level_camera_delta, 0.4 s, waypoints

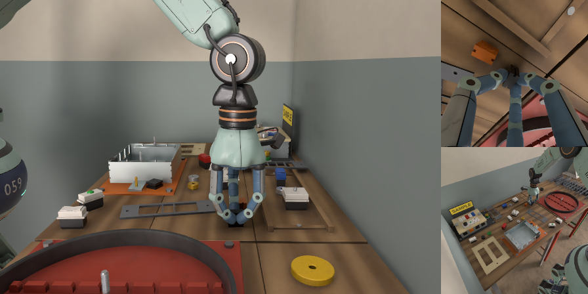R 27 245 520, 0 100 0, 8 0 -100, 10, tips 0 -19 148, 8 6 147, -7 6 147. Base. Camera 271, 0 24 97, 100 0 0

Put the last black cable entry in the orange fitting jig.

R496473505500492500490t500513494i496492496m504491496 B500500500
